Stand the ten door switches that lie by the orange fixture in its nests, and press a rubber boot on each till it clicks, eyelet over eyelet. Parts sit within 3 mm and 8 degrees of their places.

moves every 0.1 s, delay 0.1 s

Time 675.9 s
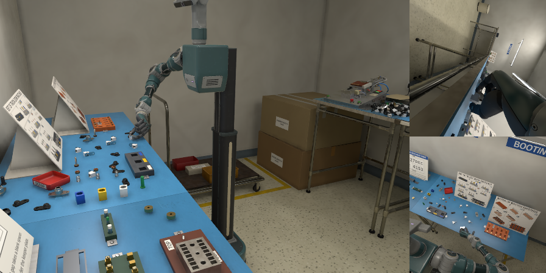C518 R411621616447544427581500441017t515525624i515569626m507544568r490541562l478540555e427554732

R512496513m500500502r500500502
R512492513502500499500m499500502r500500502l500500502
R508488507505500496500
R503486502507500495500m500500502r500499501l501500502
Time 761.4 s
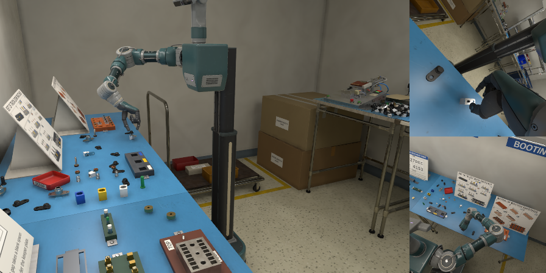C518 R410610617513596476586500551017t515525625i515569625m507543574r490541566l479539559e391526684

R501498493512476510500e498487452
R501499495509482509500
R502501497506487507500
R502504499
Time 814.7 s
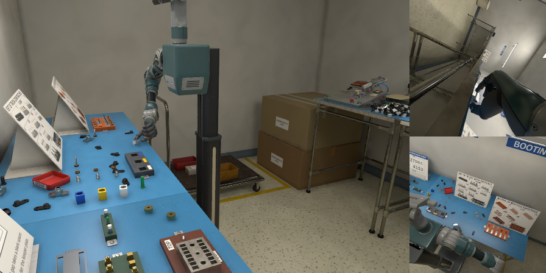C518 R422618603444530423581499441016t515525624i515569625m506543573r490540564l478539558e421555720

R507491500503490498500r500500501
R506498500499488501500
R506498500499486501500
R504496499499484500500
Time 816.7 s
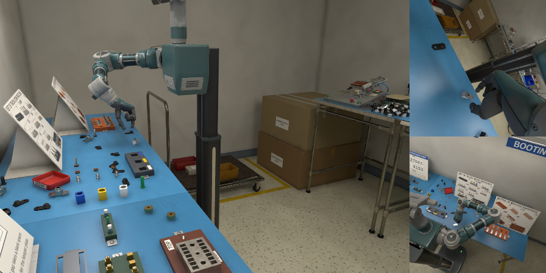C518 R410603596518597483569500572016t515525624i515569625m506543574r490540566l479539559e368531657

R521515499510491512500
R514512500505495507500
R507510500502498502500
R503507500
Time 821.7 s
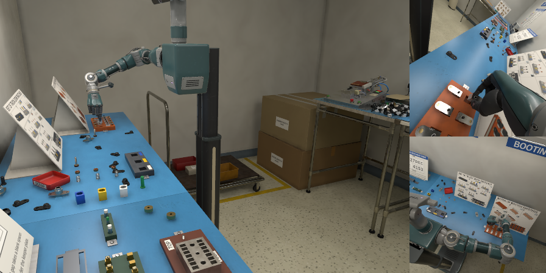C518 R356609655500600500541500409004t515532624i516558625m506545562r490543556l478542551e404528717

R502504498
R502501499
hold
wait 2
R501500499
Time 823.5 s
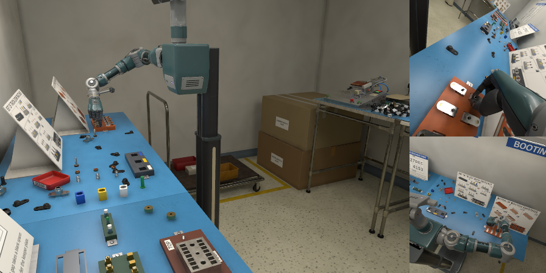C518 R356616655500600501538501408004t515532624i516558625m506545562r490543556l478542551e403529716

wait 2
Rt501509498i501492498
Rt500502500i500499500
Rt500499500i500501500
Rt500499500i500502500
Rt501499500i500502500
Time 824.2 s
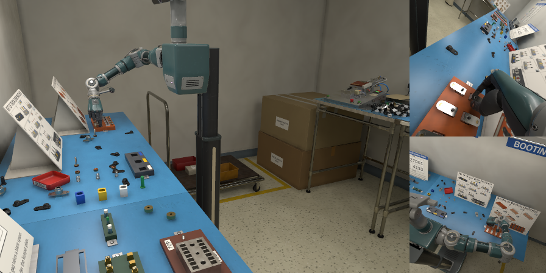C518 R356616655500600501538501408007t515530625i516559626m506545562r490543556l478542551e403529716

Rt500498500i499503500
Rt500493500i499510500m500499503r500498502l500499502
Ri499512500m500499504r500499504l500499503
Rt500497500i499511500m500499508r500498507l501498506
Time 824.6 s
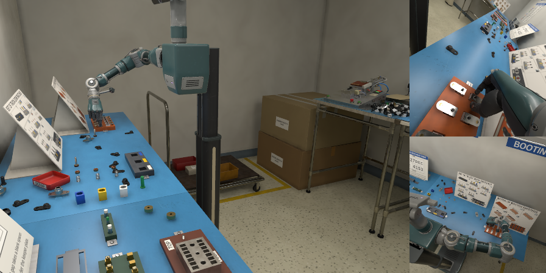C518 R356616655500600501539501408014t515526625i515565625m507544564r490542557l478541552e403529716

Rm500500505l501499504
R501496500i500500499m500500506r500500504
R501485500499500500500t500501500i500497500m500499503r500500502l500500502
R502480500i500496500m500500503r500500502
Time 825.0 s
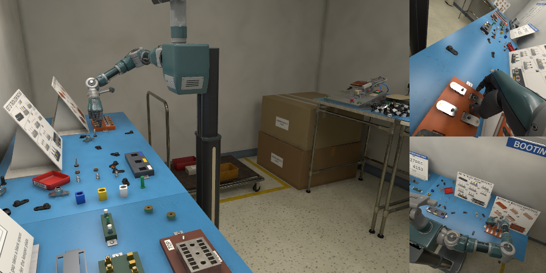C518 R356615655500600501539501408019t515524625i515572625m507543572r490541563l478540556e403529716

R502486499m500500502l500500502
Rr500500502
Rr500499501
hold
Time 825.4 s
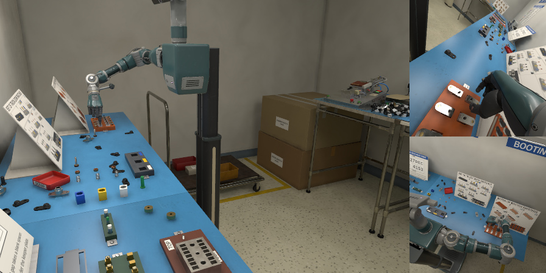C518 R356610655500600500538500408017t515524625i515569625m507543574r490541565l478540559e405528717

R502498500l501499501
R502493500e499493500
R501485500e498485500
R501477499e499478499
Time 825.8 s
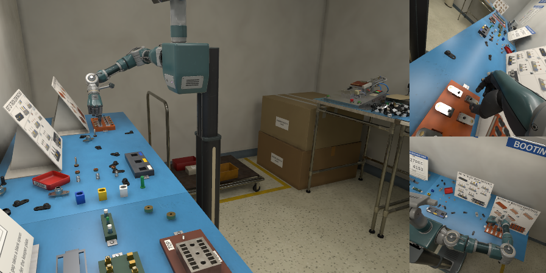C518 R356608655500600500538500408017t515524625i515569625m507543574r490540566l479539560e405527717

R502472499e500476500
R502470499e501475501
R502474500e500477500
R501477500e499478499
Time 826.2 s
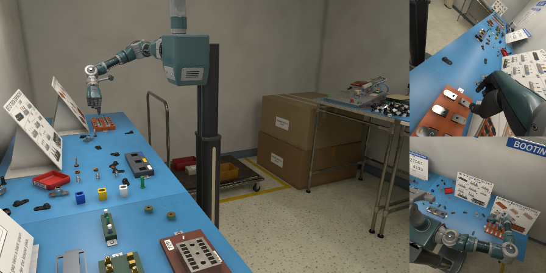C518 R356597655500600500539500408017t515524625i515569625m507543574r490540566l479539560e405517717

R501478500e499478499
R501481499e498478498
R502488499e497483498
hold
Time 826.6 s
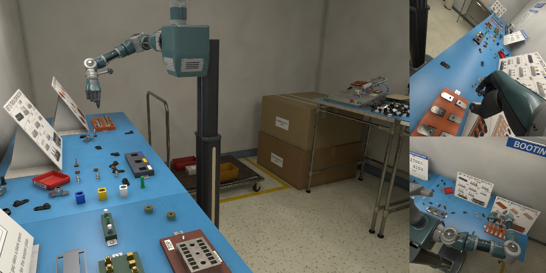C518 R356588655500600500538500408017t515524625i515569625m507543574r490540566l479539560e405508717

hold
hold
hold
hold
R496490486500496501500t500506499i500496500
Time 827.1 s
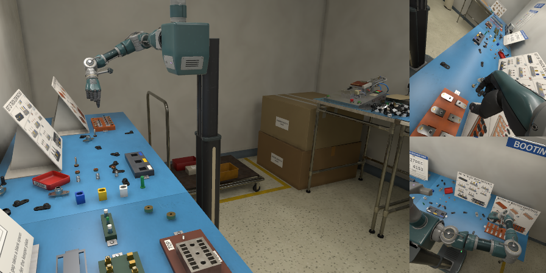C518 R356588655500600500538500408017t515524625i515569625m507543574r490540566l479539560e405506717

R490480472499491502500
R486471462497487506500t500505500i500495500
R486466461494487510500t500501500i500498500
R492462470490489517500t500505499i501494499m500501499r500500499l500500499
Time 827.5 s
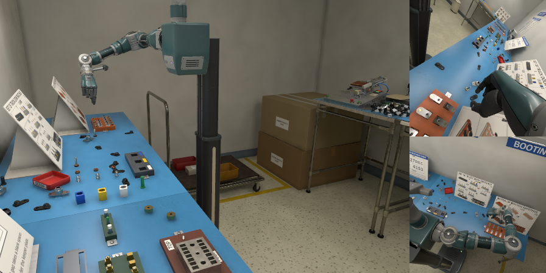C518 R352581645496600498548500412009t515530624i515565625m507543574r490540566l479539560e399505713

R499461483485493523500t500501500i500499500m500501500r500500501l501500500
R508462498482496527500t501505499i501494499m500500499r500500499l500500499
R514464506481498527500t500499501i500501501m500500501r500500501l500500501
R516465501484497521500
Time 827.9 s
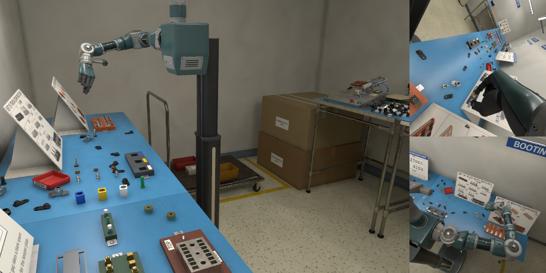C518 R349565636468592477558500419005t515533624i516561625m507544573r490540566l479539559e407504719

R514467494489495514500
R507479492495496507500t500499500
R502493495498498502500
hold
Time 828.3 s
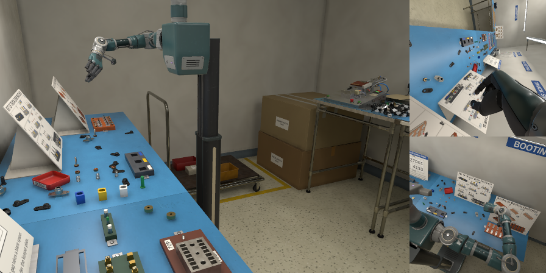C518 R353552636450577461562500422007t515531625i516563626m507544574r490540566l479539560e420505725

R501500500
hold
hold
R503499499
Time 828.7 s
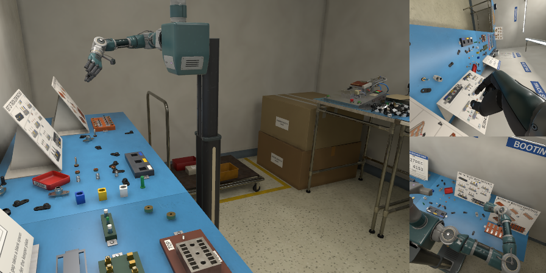C518 R353552635450577460563500422007t515531624i516563626m507544574r490540566l479539560e420505725

Re502503500
hold
R502499500
hold
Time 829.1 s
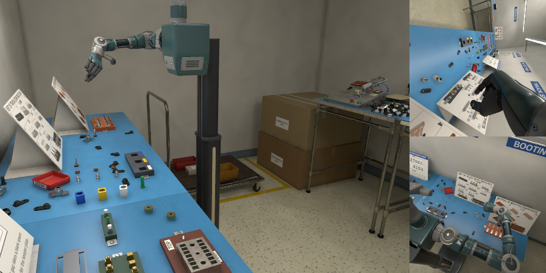C518 R353552635450577460563500422007t515531624i516563626m507544574r490540566l479539560e420505725

hold
B501498502
B502494509
B505486519
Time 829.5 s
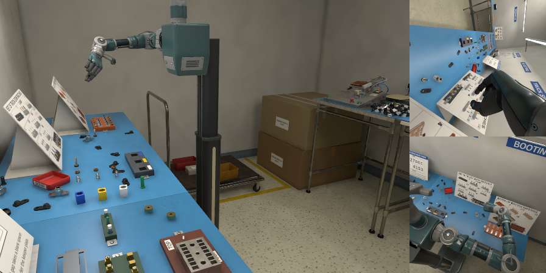C518 R353552635451577460563500422007t515531624i516563626m507544574r490540566l479539560e420505725

R500500500 B508479529
B512472537
B514466545
B516462552
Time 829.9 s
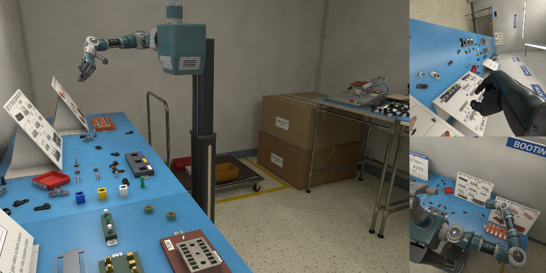C518 R345552631454577455570500428007t515531624i516563626m507544574r490540566l479539560e406505726

B517459556
B519457559
B519456560
B519456560
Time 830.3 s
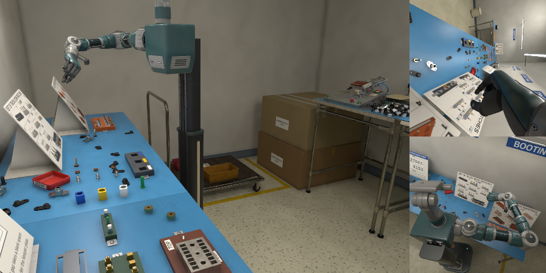C518 R329552620462577448581500441007t515531624i516563626m507544574r490540566l479539560e375505725

B518458558
B517461555
B515465549
B513469542
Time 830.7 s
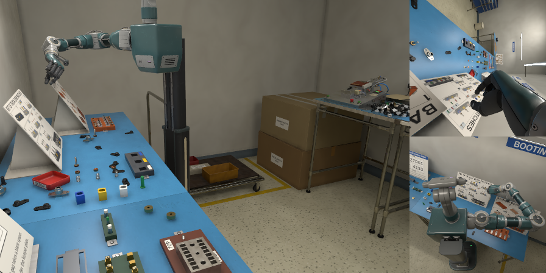C518 R316552607472577443589500455007t515531624i516563626m507544574r490540566l479539560e343505717

B510475534
B507481525
B504489515
B502496506
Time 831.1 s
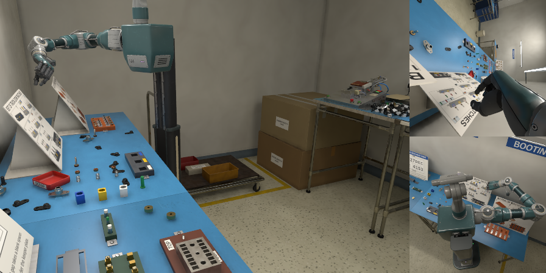C518 R310552598477577441593500464007t515531624i516563626m507544574r490540566l479539560e324505710

hold
hold
hold
hold
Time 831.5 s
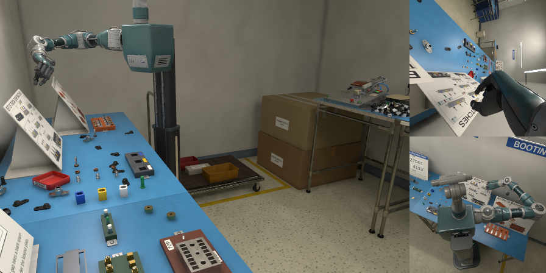C518 R310552598477577440593500464007t515531624i516563626m507544574r490540566l479539560e323505709

hold
hold
hold
R502498498499500501500
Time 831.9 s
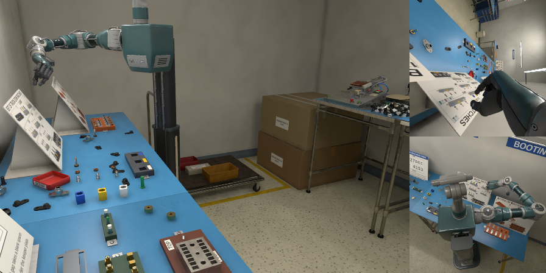C518 R310552598477577440593500464007t515531624i516563626m507544574r490540566l479539560e323505709

R499491488494497503500
R496483476488494505500
R493478465482492506500
R492478457477491507500
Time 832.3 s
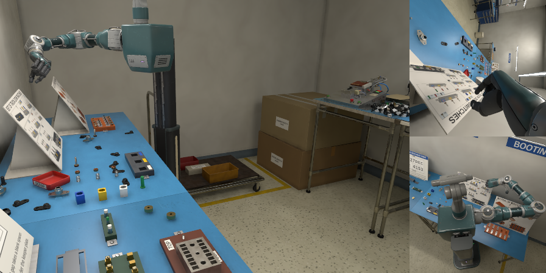C518 R308547591478569431595500469007t515531624i516563626m507544574r490540566l479539560e321505707

R491480453475490507500
R490484453474490506500
R491488457476490505500
R493492463479492504500
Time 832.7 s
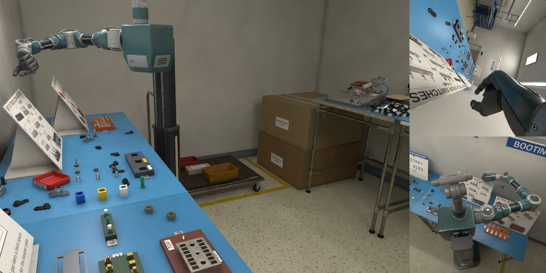C518 R304539570485538409599499483007t515531624i516563626m507544574r490540566l479539560e313504695

R496495474485494503500
R498498484490497502500
R501499493495499501500
hold
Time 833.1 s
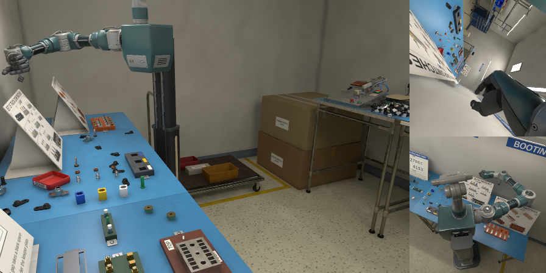C518 R302537560491519402600500491007t515531624i516563626m507544574r490540566l479539560e309507683

hold
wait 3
R502500500
R502500499
hold
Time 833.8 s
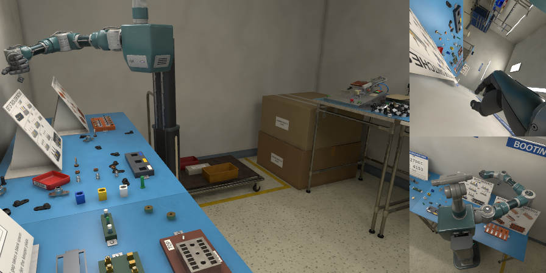C518 R302537560491519402600500491007t515531624i516563626m507544574r490540566l479539560e309507683

hold
hold
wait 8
R502500500500499500500
hold
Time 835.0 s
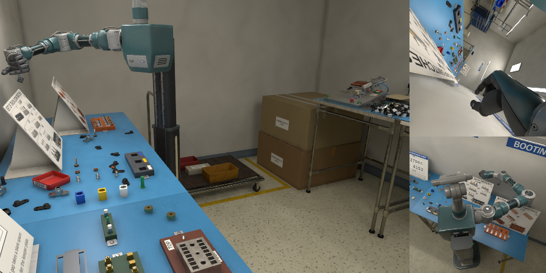C518 R302537559491519402600500491007t515531624i516563626m507544574r490540566l479539560e309507683

hold
hold
hold
R500500506497501495500
R497500511494501490500
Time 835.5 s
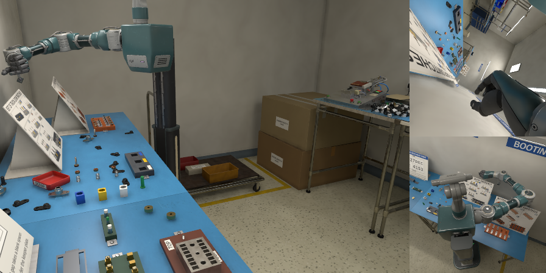C518 R302537559492519402600499492007t515531624i516563626m507544574r490540566l479539560e308507682

R495502514492501487500
R495503514491501485500
R495504513491501483500
R494504514491501483500
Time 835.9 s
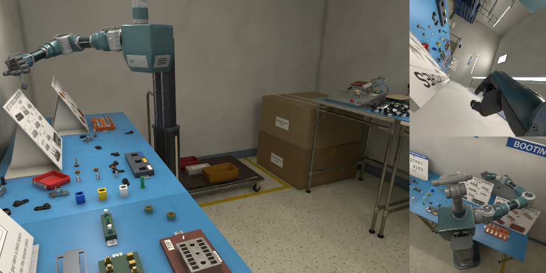C518 R300538565493509401597478491007t515531624i516563626m507544574r490540566l479539560e310510685

R492504516491501483500
R490505519491501484500
R488505523493500484500
R486506526494499485500
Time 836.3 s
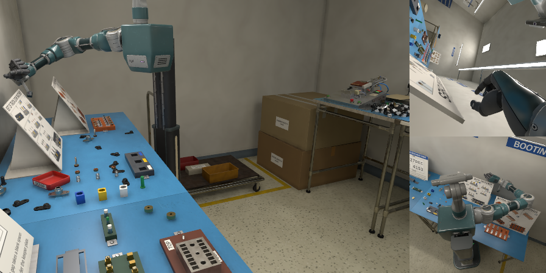C518 R295540572493498400589454494007t515531624i516563626m507544574r490540566l479539560e310514686

R486507527496499488500
R487508527499499491500
R487509528501499494500
R488511528503499496500
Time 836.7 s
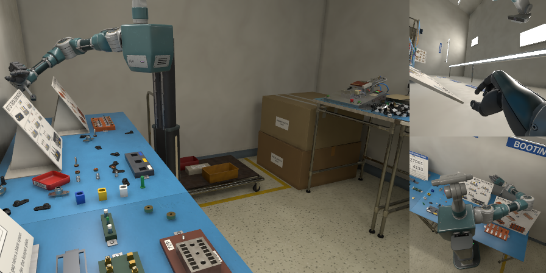C518 R288543584494496400580440497007t515531624i516563626m507544574r490540567l479539560e311516688

R489513527504499498500
R489513527506498500500
R491515526508498502500
R493518525509498503500
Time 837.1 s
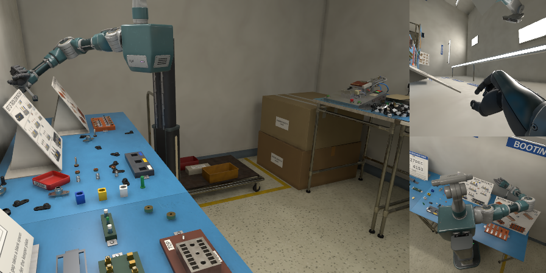C518 R283549595496503400578438495007t515531624i516563626m507544574r490540566l479539560e312515690

R495520522510497504500
R497522520512496505500
R500525518513496506500
R502526516514496507500
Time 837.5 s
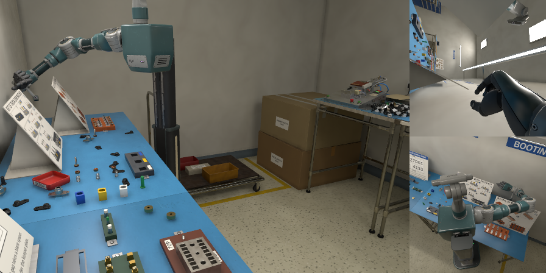C518 R280559604500518402582444490007t515531624i516563626m507544574r490540566l479539560e313515692

R504527514515496507500
R504527512515496507500
R505528511515496506500e498499496
R506528510516496506500e497497495
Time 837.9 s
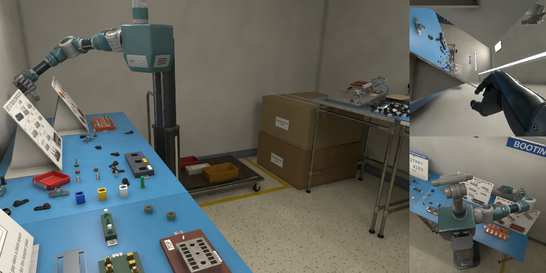C518 R281571611503538408588456484007t515531624i516563626m507544574r490540566l479539560e313515692

R506528509517496506500e498499496
R506528509517496506500
R506529509517496505500
R505528508517497505500
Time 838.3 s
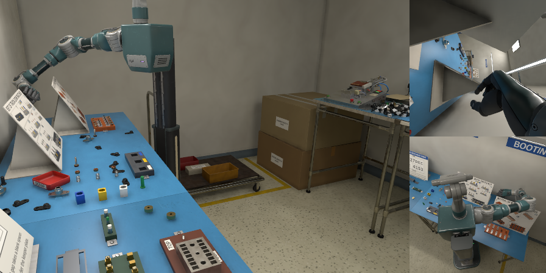C518 R283584615504559420592467480007t515531624i516563626m507544574r490540566l479539560e313514691

R505528507518497506500
R506527507518497506500
R506526507519497505500
R505526506519497505500
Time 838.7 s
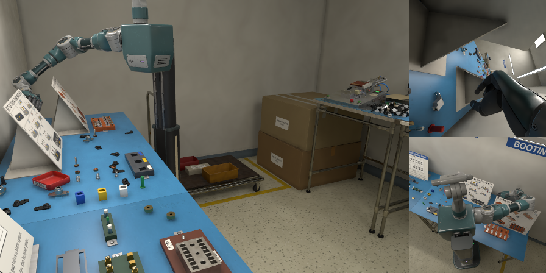C518 R285597619502578437596480478007t515531624i516563626m507544574r490540566l479539560e312514690

R504525505519497505500
R504524504518498505500
R504520503516499505500
R504517503513499504500
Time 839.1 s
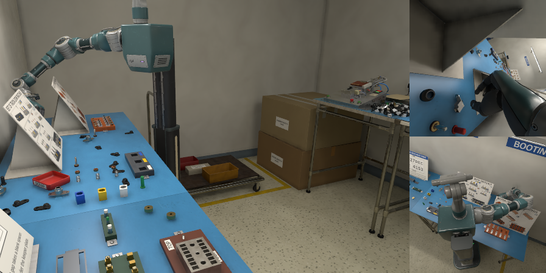C518 R285609622497592460597493478007t515531624i516563626m507544574r490540567l479539560e310515686

R504512502510499503500
R503508502507499502500e497499490
R502503501504500501500
hold
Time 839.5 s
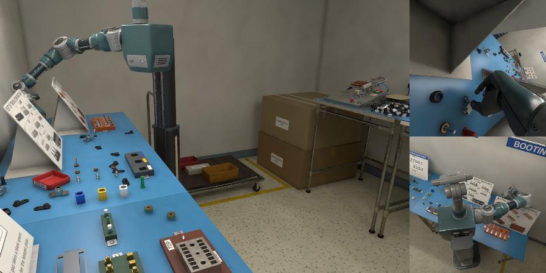C518 R286614623494596472598500479007t515531624i516563626m507544574r490540567l479539560e309515682

hold
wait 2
R502499500
Re498498495
hold
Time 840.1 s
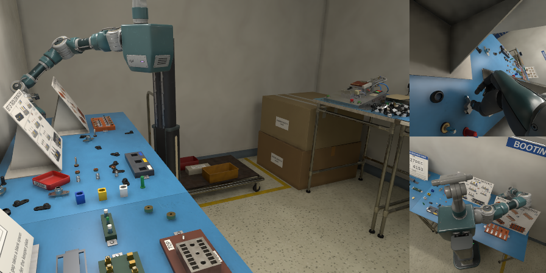C518 R286614623494596473598500478007t515531624i516563626m507544574r490540567l479539560e309515681

R502499500e497493492
Re496493490
Re496492489
Re496492488
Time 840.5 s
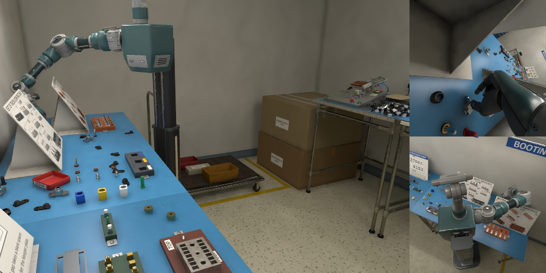C518 R286614623494596473598500478007t515531624i516563626m507544574r490540566l479539560e308512679

R502499500e496491487
Re497495490
hold
hold
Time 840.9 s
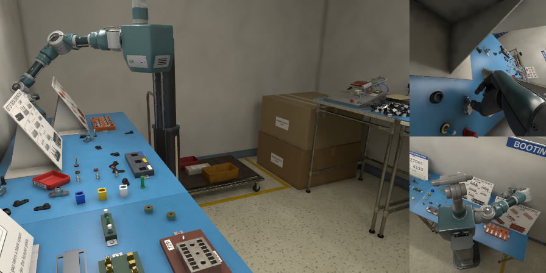C518 R286614623494596473598500478007t515531624i516563626m507544574r490540567l479539560e307508675

hold
R500503501
R499506502
R500510501e500511495
R501512501e500514495
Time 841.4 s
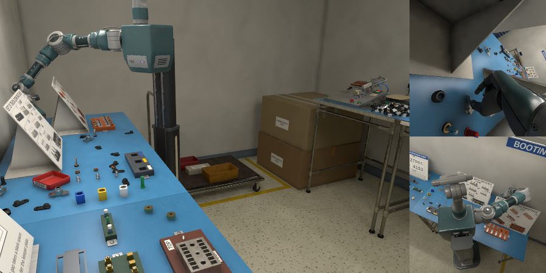C518 R285615623494596473598500478007t515531624i516563626m507544574r490540567l479539560e306509674

R502511501500500500500e500513495
R502509500e500512496
R501508499t501497501e500509495
hold
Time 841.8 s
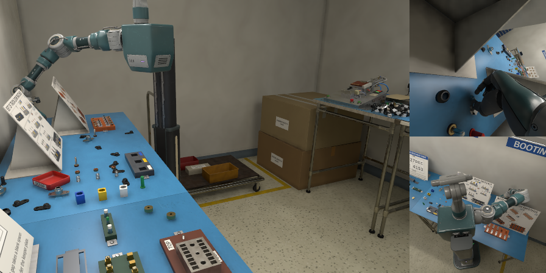C518 R286619624494596473598500478006t515532624i516563626m507544574r490540567l479539560e307513673

Rt500499500
hold
hold
hold
